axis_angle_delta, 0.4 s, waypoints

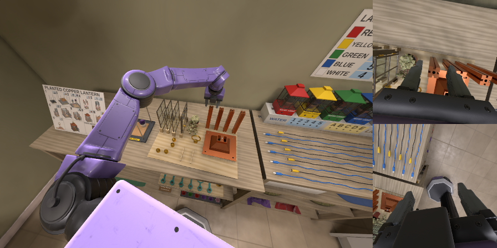R 460 -480 400, 0 0 -100, -71 -71 0, 94. L 680 143 213, 25 5 -97, 21 -98 0, 51. Base. Head 26 50. Camera 119 34 694, 58 28 -77, 44 -90 0

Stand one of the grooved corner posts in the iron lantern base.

right position: 0.0 0.0 0.0
left position: 0.1 0.0 -5.9; rotation: 0.59 -0.77 0.25 0.4; gripper: 4.7
base: 0.0 0.0 0.0
